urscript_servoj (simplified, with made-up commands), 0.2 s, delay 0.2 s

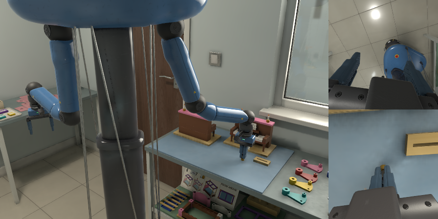R joints 75 14 61 0 -75 -37, 189 -619 773, 0 0 -100, -62 -79 -1, 7. L joints 44 -5 112 0 -107 -27, 310 440 930, 0 0 -100, 30 -95 0, 94. Torso joints 796. Base. Camera -1088 -81 1563, 93 -8 -37, -9 -100 -1
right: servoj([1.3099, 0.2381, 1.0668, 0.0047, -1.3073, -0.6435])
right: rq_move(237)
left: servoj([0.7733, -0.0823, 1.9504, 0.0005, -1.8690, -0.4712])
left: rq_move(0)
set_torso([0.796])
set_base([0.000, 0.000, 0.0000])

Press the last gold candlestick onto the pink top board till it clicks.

right: servoj([1.2981, 0.1879, 1.2937, 0.0043, -1.4832, -0.6352])
right: rq_move(255)
set_base([0.000, 0.000, -0.0003])
